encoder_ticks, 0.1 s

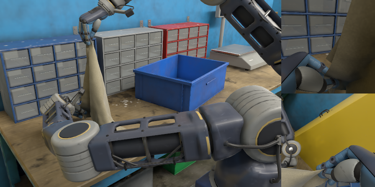R joints -30 39 -22 61 60 64 -89, 782 178 1241, 18 14 -97, 13 98 17, 0, tips 13 39 105, 23 41 105, 4 40 106, -11 38 102. L joints 54 101 87 73 121 -32 -165, 867 177 946, 5 -78 -62, -100 -5 -2, 0, tips 12 -33 105, 17 -42 105, 2 -38 105, -11 -38 103. Torso joints 621. Camera 27 586 1393, 71 -60 -38, -65 -76 0
1712,2496,1798,2742,2732,2776,1034,0,13,39,105,23,41,105,4,40,106,-11,38,102,2661,3199,3043,2876,3424,1687,175,0,12,-33,105,17,-42,105,2,-38,105,-11,-38,103,621

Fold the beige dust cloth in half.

1702,2464,1797,2793,2723,2752,997,0,15,59,96,16,29,100,4,32,102,-11,39,102,2641,3142,3001,2889,3373,1733,222,0,15,-56,95,16,-29,99,4,-32,102,-11,-39,103,622
